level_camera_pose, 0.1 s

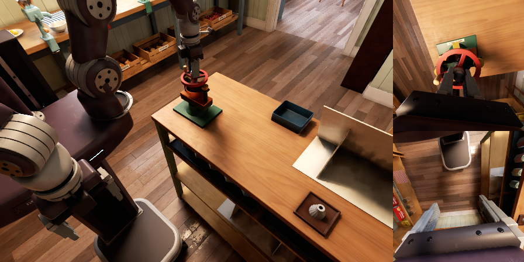R -240 428 171, 0 100 0, 66 0 75, 94. L -44 482 740, 0 100 1, 40 0 -92, 25. Base. Camera 693, -5 75 66, 100 7 0
R440607293500600500566500575094 L489620435500600501540500408025 B500500500

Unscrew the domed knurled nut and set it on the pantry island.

L489620435500600501556501417000
